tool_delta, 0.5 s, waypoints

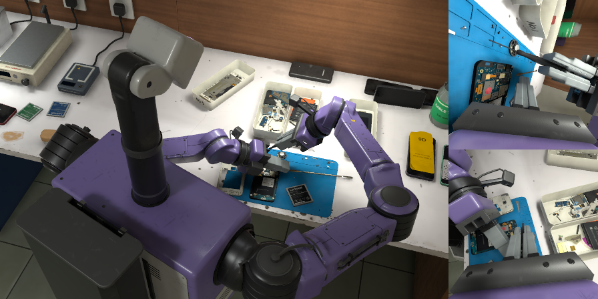R 156 1092 989, -59 77 25, 33 -5 94, 7. L 161 1132 940, 88 47 7, 47 -88 -5, 0. Base. Camera 1165, 0 75 66, 100 0 0

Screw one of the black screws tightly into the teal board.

R489499505500510509493 L500500500500500500501 B500500500
